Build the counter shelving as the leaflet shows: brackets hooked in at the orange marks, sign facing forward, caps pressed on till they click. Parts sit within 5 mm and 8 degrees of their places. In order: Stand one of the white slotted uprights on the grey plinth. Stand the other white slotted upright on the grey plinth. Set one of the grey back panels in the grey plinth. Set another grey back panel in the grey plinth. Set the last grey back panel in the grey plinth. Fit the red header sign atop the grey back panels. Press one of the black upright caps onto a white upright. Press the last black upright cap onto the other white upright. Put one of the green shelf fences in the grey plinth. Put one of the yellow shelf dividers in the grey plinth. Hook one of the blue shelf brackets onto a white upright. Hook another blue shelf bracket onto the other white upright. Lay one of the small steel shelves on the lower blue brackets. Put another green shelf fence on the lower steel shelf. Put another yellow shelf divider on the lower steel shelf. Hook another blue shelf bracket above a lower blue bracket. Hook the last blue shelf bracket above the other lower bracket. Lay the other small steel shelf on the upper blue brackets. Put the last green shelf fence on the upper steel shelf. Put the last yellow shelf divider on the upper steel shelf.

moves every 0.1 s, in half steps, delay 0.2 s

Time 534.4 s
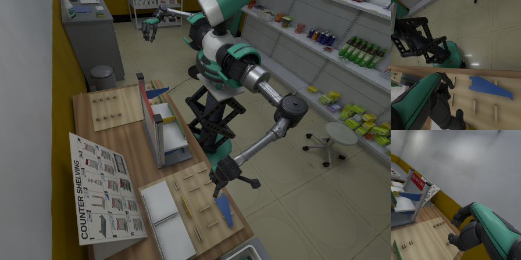C549 R440623536487585449452450428022t515528624i524565626m506566626r490540566l478539559e532613606 L538681324477592469463462415034t515487609i516419610m506457574r490460566l478461559e597609372

L529522473509556476500
L529520473513556475500
L528518476515552476500
L525518479515550476500
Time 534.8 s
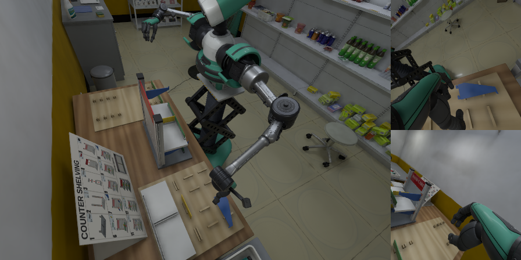C549 R440623536487585449452450428022t515528624i524565626m506566626r490540566l478539559e532613606 L544687319483597482427475437034t515487609i516419610m506457574r490460566l478461559e588608368

L521528482514544478500
L518540485511536482500
L512546492507522489500
L506544498
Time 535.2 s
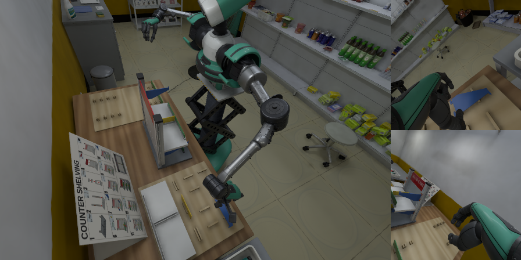C549 R440623536487585449452450428022t515528624i524565626m506566626r490540566l478539559e532613606 L550692315495600497406495465034t515487609i516419610m506457574r490460566l478461559e579608365

L500528500
hold
hold
hold
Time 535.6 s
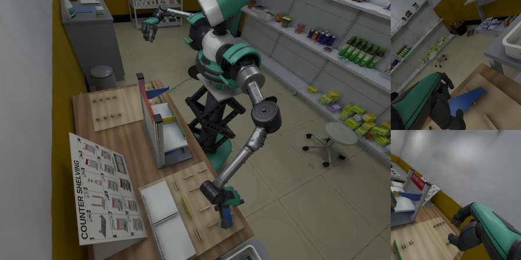C549 R440623536487585449452450428022t515528624i524565626m506566626r490540566l478539559e532613606 L552700314500600501403500474034t515487609i516419610m506457574r490460566l478461559e573610364

hold
L499514504
L498528507500498500500
L497536505
L499534503
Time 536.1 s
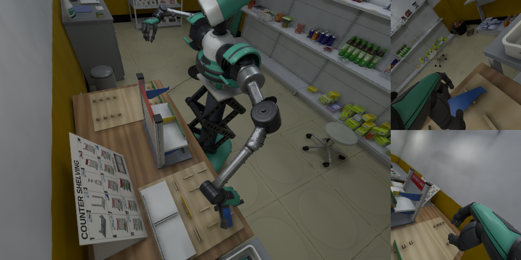C549 R440623536487585449452450428022t515528624i524565626m506566626r490540566l478539559e532613606 L551701314500600501403500474034t515487609i516419610m506457574r490460566l478461559e573611364

L501530502
L500526500498500501500
L500514500
hold
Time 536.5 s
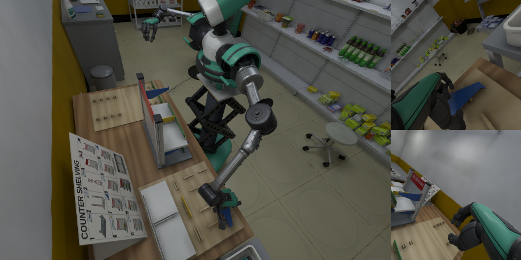C549 R440623536487585449452450428022t515528624i524565626m506566626r490540566l478539559e532613606 L551708315500600501404500473034t515487609i516419610m506457574r490460566l478461559e569613364

hold
L500500500
hold
Lt501495497i501505498
hold
Lt501495497i501505498
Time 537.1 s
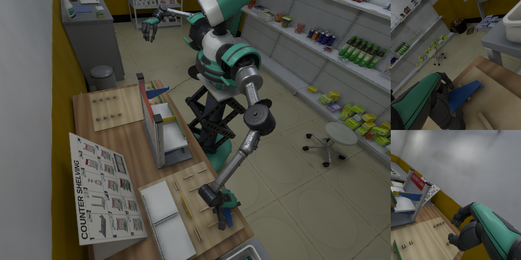C549 R440623536487585449452450428022t515528624i524565626m506566626r490540566l478539559e532613606 L551710315500600500404500473034t515487609i516419610m506457574r490460566l478461559e568614364

Lt500496499i500504499
Lt500497500i500505500
Lt500501500i500501500
Lt500498500i500502499m500500499r500500499
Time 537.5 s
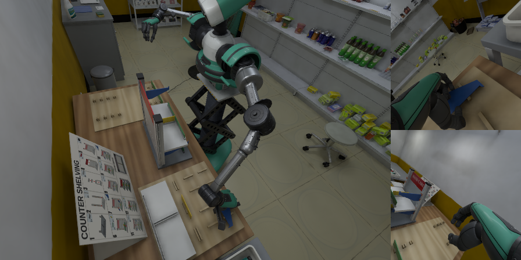C549 R440623536487585449452450428022t515528624i524565626m506566626r490540566l478539559e532613606 L551710315500600500404500473025t516481606i516426608m506457574r490460566l478461559e568614364

Lt500495499i501504498m500500497r500500497l501500497
Li501505498
Lt500494499i501505499m500500497r500500497
Lm500500497r500500497l501499498
Lm500500497l501499498
Li500505499m500500497r500500497l500500498
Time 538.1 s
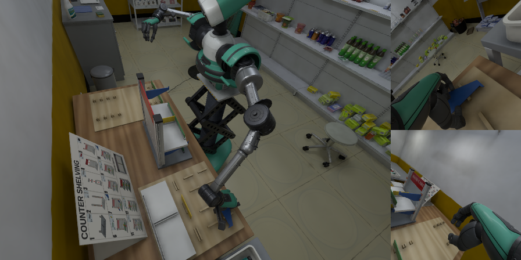C549 R440623536487585449452450428022t515528624i524565626m506566626r490540566l478539559e532613606 L551710315500600500404500473023t516480606i517427607m506457571r490460563l479461557e568614364

R498500494500498494500t500501501i500499500m500499500 L500488500t500497499i500504499m500500497l500500498
R497502484498498482500t500501501 L501466502
R494506470497496467500t500501500 L491442511500502500500m500499498r500499499l500499499
R492508458496494455500 L475428534499508503500
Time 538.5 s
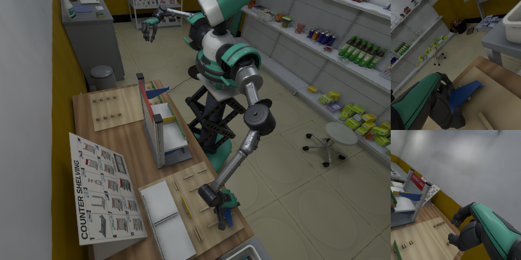C549 R440623536489585449451451428022t515528624i524565626m506565626r490540566l478539559e531613606 L551709315500600500404500473023t516480606i517427607m506456567r490460560l479460554e568614364

R489512449498492444500 L457426554498514507500
R488514445501494439500 L448434570499518509500
R489514441507496439500 L441442577499520509500
R490514438513498439500 L440446579499520511500
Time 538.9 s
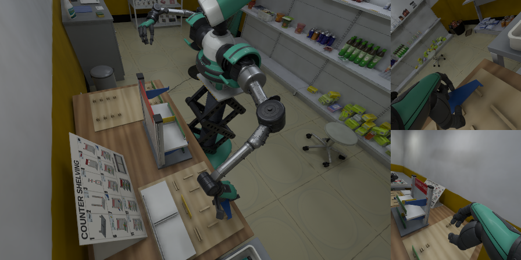C549 R439625528516584448442465427020t515530624i524564626m506565626r490540566l478539559e518606609 L547696321497600499402497478023t516480606i517427607m506455565r490459559l479459553e579609365

R492514437520500441500 L440446579499520511500
R492514437525504443500 L440444579499520511500
R492514437530508446500 L440444579501520510500
R494514437536512450500 L440444579501520510500
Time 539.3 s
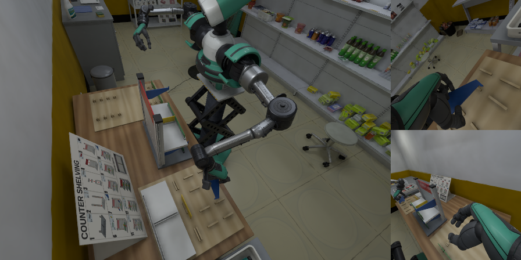C549 R439627516552572454435499424020t515529624i524564626m506565626r490540566l478539559e495601607 L534685337490599498401490492023t516480606i517427607m506455565r490459559l479459553e586608367

R494512437542514454500 L440446579499522511500
R496512438546516460500 L440446579499522511500
R496512438547520465500 L440444579499522511500
R497512440551524470500e423508435 L440444579499522511500
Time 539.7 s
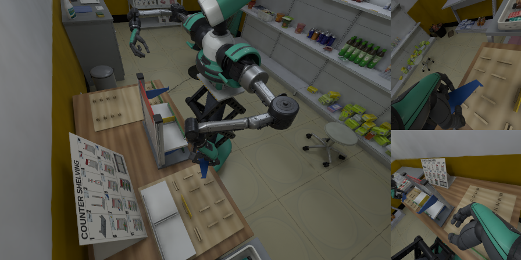C549 R438630503573559466437540434020t515529624i524564626m506565626r490540566l478539559e475604598 L522673353482598499402482507023t516480606i517427607m506455565r490459559l479459553e586606367

R497510442553528476500 L440444579499522511500e460480486
R500510443556530484500 L439446577499522511500e449472487
R500510443554530490500 L439444577499520511500e442470490
R499508446551532496500 L440444579499522511500
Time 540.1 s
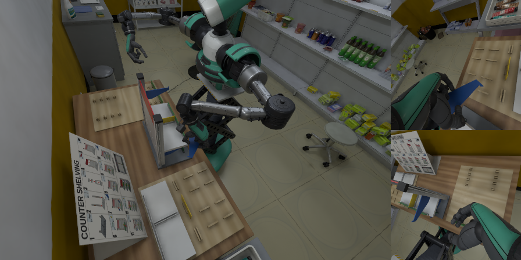C549 R437632491581552472441572464020t515529624i524564626m506565626r490540566l478539559e458606585 L510662369475597501406475522023t516480606i517427607m506455565r490459559l479459553e580604365

R501506451549532501500 L439444577500522513500
R502506455545530502500 L439444577500522513500
R503504463537526504500 L440444579499522511500
R501504472528520503500 L440444579499522511500
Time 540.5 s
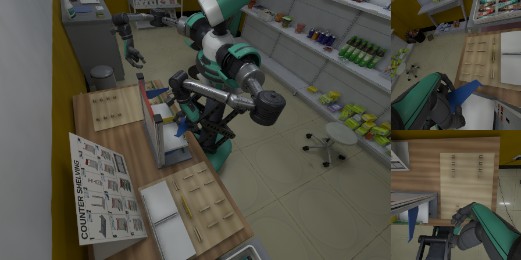C549 R437634481577558474442581505020t515529624i524564626m506565626r490540566l478539559e448604569 L497651385468595504412469537023t516480606i517427607m506455565r490459559l479459553e567598364

R499502484518512503500 L439444577499522511500e423460515
L439444577500520513500e430444523
L440444579500520513500e432442529
L440442579499520511500e434436537
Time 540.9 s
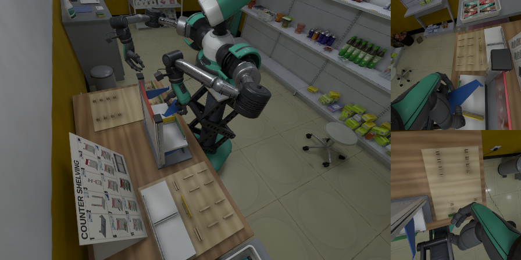C549 R437635474573564475443576531020t515529624i524564626m506565626r490540566l478539559e443601558 L485639401462592508421463550023t516480606i517427607m506455565r490459559l479459553e552591365

R502498499500500500500 L440444579499522511500e439436544
L439444577497522511500e442442547
L441446577497520511500
L440444579500520513500
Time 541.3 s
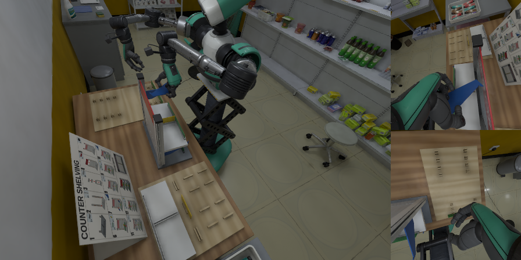C549 R437635474572565476443576531020t515529624i524564626m506565626r490540566l478539559e443601558 L472628417456589513432458560023t516480606i517427607m506455565r490459559l479459553e538578373

R501500502 L450456590499518511500
L467474608499516509500
L480490623499514509500
L486498627501514508500e443476576
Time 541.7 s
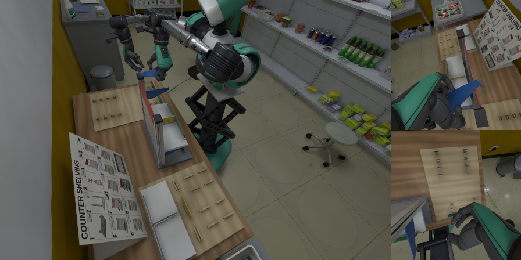C549 R437635474572565476443576532020t515529624i524564626m506565626r490540566l478539559e443601558 L460618434452586519445454569023t516479606i517427607m506455565r490459559l479459553e525570383

L489520618500512506500e447484575
L491554598500510506500
L492588572
L496612544501504504500
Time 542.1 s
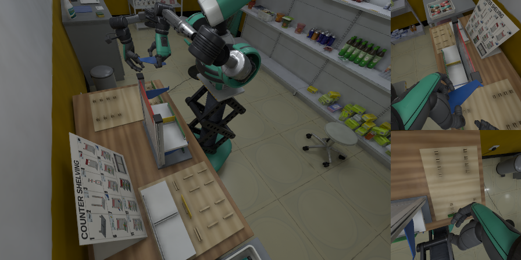C549 R437635474572565476443576532020t515529624i524564626m506565626r490540566l478539559e443601558 L457618459450584522453453575023t516479606i517427607m506455565r490459559l479459553e513566399

L499618522501504502500e461554511
L500616506
L502598499
L501572497
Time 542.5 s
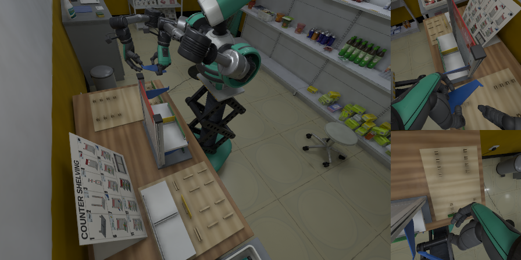C549 R437635474572565476443576532020t515529624i524564626m506565626r490540566l478539559e443601558 L456638471449583524457452576023t516479606i517427607m506455565r490459559l479459553e504573406

L503542497
L502518499
hold
hold
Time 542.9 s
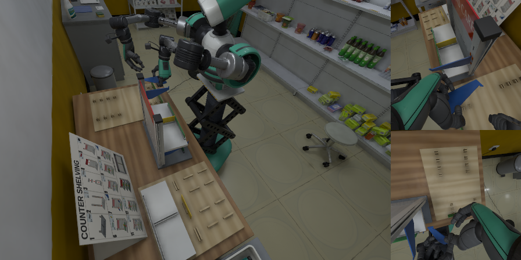C549 R437635474572565476443576532020t515529624i524564626m506565626r490540566l478539559e443601558 L456654471449583524458451577023t516479606i517427607m506455565r490459559l479459553e500580407

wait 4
R501498502
L502500499
hold
hold
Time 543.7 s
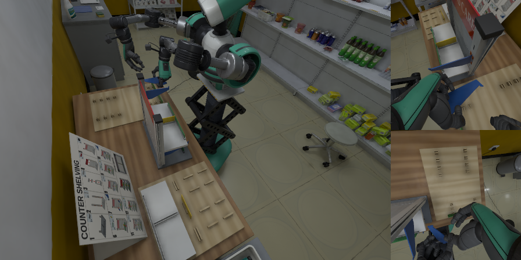C549 R437635475572565476443576532020t515529624i524564626m506565626r490540566l478539559e443601558 L456654471449583524458451577023t516479606i517427607m506455565r490459559l479459553e500580406

R515512493 L500496500503502497500
R531526485500502500500 L501496502506504494500
R542536482 L501496502506506494500
R546538480499502503500 L501496502506506494500
R545536483
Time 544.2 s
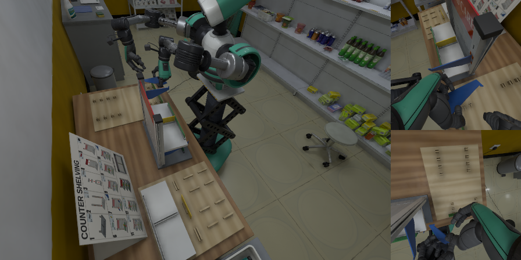C549 R439637473572565475443576532020t515529624i524564626m506565626r490540566l478539559e443602558 L456654471451583527458451576023t516479606i517427607m506455565r490459559l479459553e500581405

R541534484
R534528487
R527522491
R515514495
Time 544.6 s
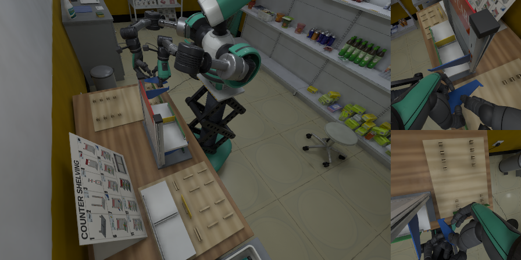C549 R448645469571565474442575532020t515529624i524564626m506565626r490540566l478539559e443605558 L456654471454584530458450576023t516479606i517427607m506455565r490459559l479459553e501582404

hold
hold
hold
Rt500505500i500494500m500494500
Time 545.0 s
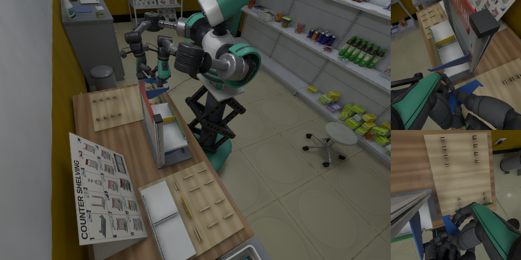C549 R452648468571565474443575532020t515529624i524564626m506565626r490540566l478539559e443606557 L456654471454584530458450576023t516479606i517427607m506455565r490459559l479459553e501581404

hold
Rt500505500i500493500m500494500
Rt500505500i500493500m500494500
Rt500504500i500494500m500494500
Rt500505500i500494499m500494499
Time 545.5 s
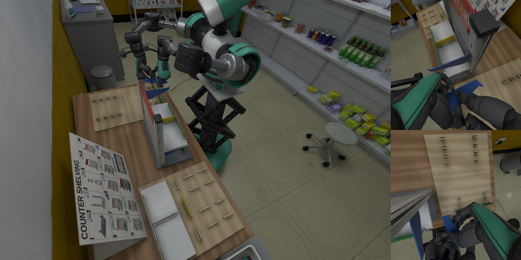C549 R452648468571565474443575532008t515535624i524557626m506558626r490540566l478539559e443606557 L456654471454584530458450576023t516479606i517427607m506455565r490459559l479459553e501581404

Rt500505500m500495499
Rt500504499i499497499m500498499
Rt501511496i498494498m499495497r500501498l501501498
Rt502517492i497491496m499492495r500500497
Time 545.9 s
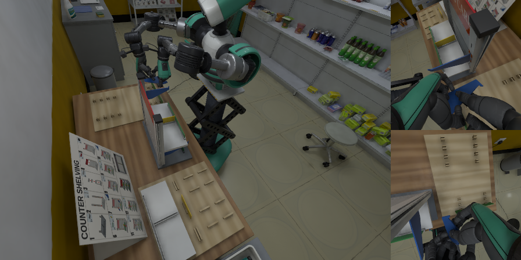C549 R452648468571565474443575532000t515538625i524552626m507553626r490540566l478539559e443606557 L456654471454584530458450576023t516479606i517427607m506455565r490459559l479459553e501581404

Rt502518492i497490496m499491495r500500497l501500497 Li500503500m500500501r500499500l500500501
Rt502518492m499490495r500500497l500500497
Rt502518493r500500497
Ri498490496r500500497l500500498
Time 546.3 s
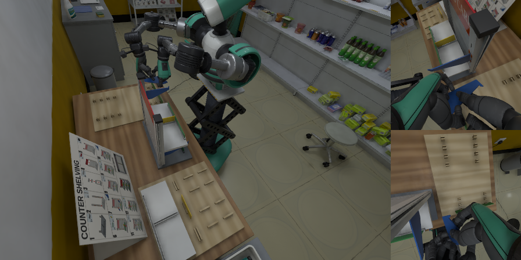C549 R452648468571565474443575532000t515539624i523552625m506553625r490540563l479539557e443606557 L456654471454584530458450576023t516479606i516427608m506455566r490459559l478459553e501581404

Rm500491496r500500497l501501498
Lt500498499i500502499
Rr500501497l500501498 Lt500501500i500501500
Li500499500
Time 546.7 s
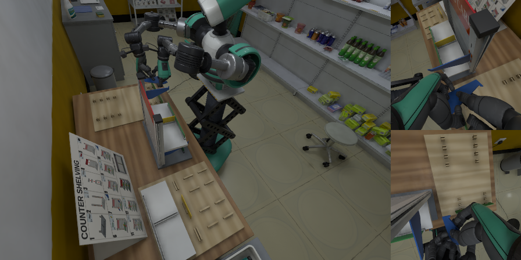C549 R452648468571565474443575532000t515539624i523551625m507552625r490540559l479540554e443606557 L456654471454584530458450576023t516479606i516427608m506455566r490458559l478459554e501581404

Lt500502500i500498500
Rr499501499l500501499 Lt500503500i500497500
Lt499503500i500497500
Lt499508507i499492506m500501503r500500502l500500502
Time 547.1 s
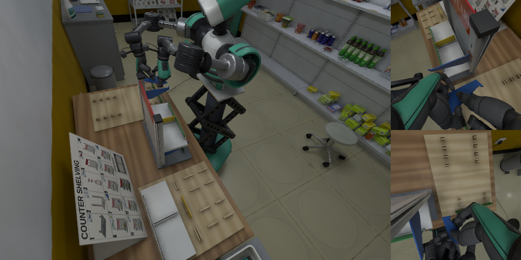C549 R452648468571565474443575532000t515539624i523551625m507552625r490541557l479541552e443606557 L456654471454584530458450576026t516481606i516426608m506455566r490458559l478459554e501581404

Rm498491495r500501499 Lt499511513i499488514m500501505r500502503l501502503
Lt501510515i499489514m500500506r500502504
Lt500506509i500495508m500500504r500502503l501501503
Li500499503m500500503r500500502l500500502
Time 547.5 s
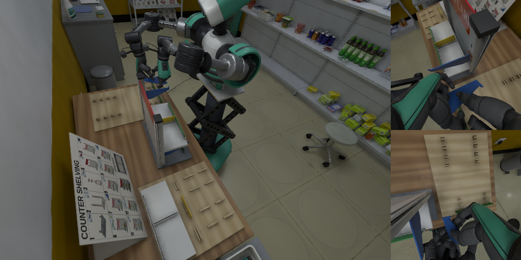C549 R452648468571565474442575532000t515539624i523551625m506552625r490542556l478542551e443606557 L456654471454584530458450576041t515491617i515414619m506457570r490459561l479461556e501581404

Lr500500502
Lt500501500l500500502
Lr500500502
Ll500500501
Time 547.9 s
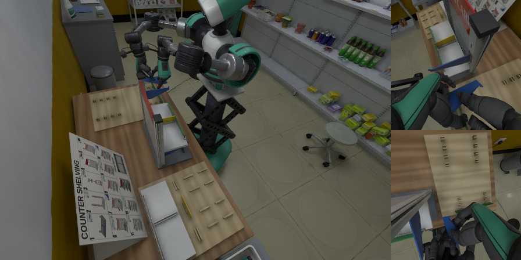C549 R452648468571565474442575532000t515539624i523551625m506552625r490542556l478542551e443606557 L456654471454584530458450576046t515494623i515411624m506456574r490460564l479461558e501581404

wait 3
L506494498
L511482494
L516470491
L521464487
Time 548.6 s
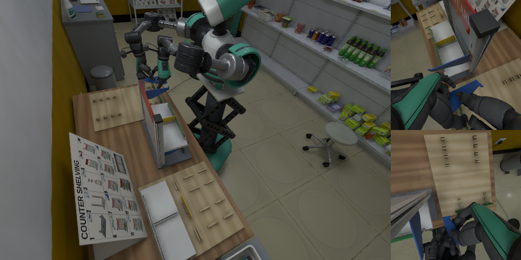C549 R452648468571565474443575532000t515539624i523551625m506552625r490542556l478542551e443606557 L456653471454584530458450576047t516496623i515411624m506456574r490460566l479461560e501581404

L521464487
L518470490
L511480494
hold
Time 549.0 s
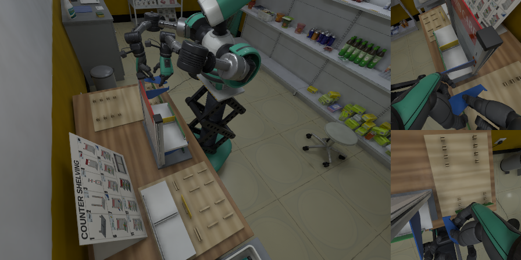C549 R452648468571565474443575532000t515539624i523551625m506552625r490542556l478542551e443606557 L460647469454584530458450576047t516496623i515411624m506456574r490460566l479461560e504578401

hold
L500500500
hold
L504494494504496499500
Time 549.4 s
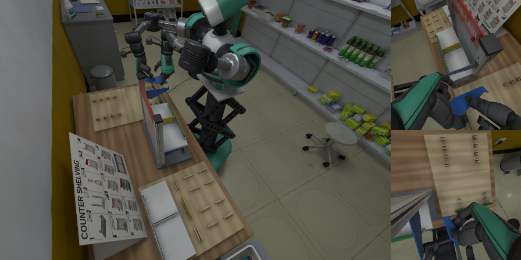C549 R452648468571565474443575532000t515539624i523551625m506552625r490542556l478542551e443606557 L461644468454584530458450576047t516496623i515411624m506456574r490460566l479461560e505577400

L510482486509486495500
L519468475516472492500
L526456464523460488500
L531448454527452487500
L532444451530448484500
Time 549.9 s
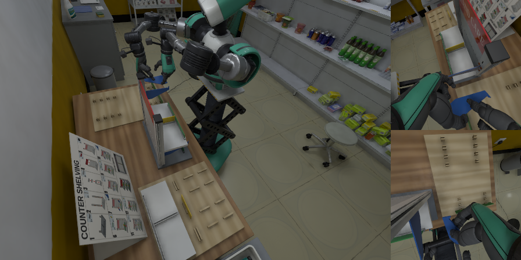C549 R452648468571565474443575532000t515539624i523551625m506552625r490542556l478542551e443606557 L463641465454583531450447568047t516496623i515411624m506456574r490460566l479461560e508577396

L532448451532448483500e564504441
L532454451532446483500
R500484500 L534462451532446483500
R500462500e499480498 L534470451532446483500
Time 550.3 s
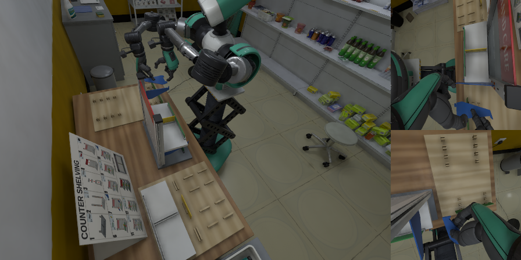C549 R452648468571565474443575532000t515539624i523551625m506552625r490542556l478542551e443606557 L469631456452582531425443534047t516496623i515411624m506456574r490460566l479461560e519578383

R503428495499498503500 L534478451532448483500
R507400489496492506500 L534486451530448484500
R516396473491478509500 L533494453530448484500
R528416457482460516500 L532498451532448483500
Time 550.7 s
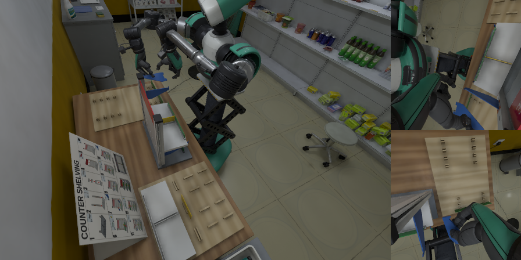C549 R452641468571566474442575531000t515539624i523551625m506552625r490542556l478542551e442603556 L476624446449581530414450491047t516496623i515411624m506456574r490460566l479461560e534582373

R536440444478448522500 L532500451532446483500
R539456441477446527500e495474453 L534500451532446483500
R539470441477446527500e497478453 L534500451530448484500
R540480442479446526500e497486454 L534500451531448485500
